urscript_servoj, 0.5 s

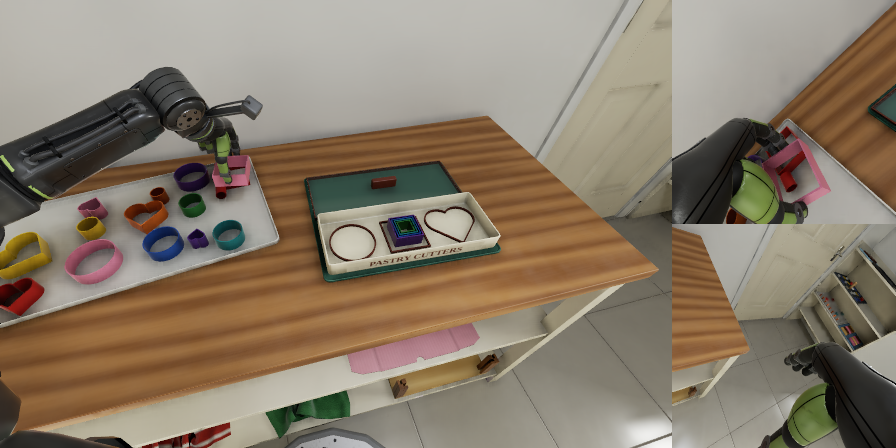R joints 79 104 -47 122 -98 90 -134, 329 -483 270, 1 0 -100, 87 -49 1, 96, tips 15 -12 123, 21 106 124, 4 106 125, -13 107 122, -28 104 102. L joints 76 56 -70 96 53 -77 55, 574 320 114, 0 0 -100, -96 -27 0, 61, tips 15 -9 124, 24 -85 125, 6 -85 125, -10 -42 57, -22 -42 51. Torso joints 349. Base. Head 10 48. Camera 98 13 516, 66 12 -75, 17 -98 0
servoj([1.3856, 1.8157, -0.8265, 2.1213, -1.7110, 1.5765, -2.3451]) # right
rq_move(0) # right
set_thumb([0.015, -0.012, 0.123]) # right
set_index([0.021, 0.106, 0.124]) # right
set_middle([0.004, 0.106, 0.125]) # right
set_ring([-0.013, 0.107, 0.122]) # right
set_little([-0.028, 0.104, 0.102]) # right
servoj([1.3223, 0.9781, -1.2212, 1.6831, 0.9228, -1.3404, 0.9604]) # left
rq_move(92) # left
set_thumb([0.015, -0.009, 0.124]) # left
set_index([0.024, -0.085, 0.125]) # left
set_middle([0.006, -0.085, 0.125]) # left
set_ring([-0.010, -0.042, 0.057]) # left
set_little([-0.022, -0.042, 0.051]) # left
set_torso([0.349])
set_base([0.000, 0.000, 0.0000])
set_head([0.1735, 0.8422])

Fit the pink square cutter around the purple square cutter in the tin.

servoj([1.3860, 1.8150, -0.8257, 2.1203, -1.7107, 1.5773, -2.3457]) # right
servoj([1.2995, 0.9394, -1.2181, 1.7214, 0.9479, -1.2871, 0.8780]) # left
rq_move(131) # left
set_thumb([0.016, -0.022, 0.123]) # left
set_index([0.024, -0.077, 0.125]) # left
set_middle([0.006, -0.077, 0.124]) # left
set_ring([-0.010, -0.042, 0.056]) # left
set_little([-0.021, -0.041, 0.052]) # left
set_base([0.000, 0.000, -0.0001])
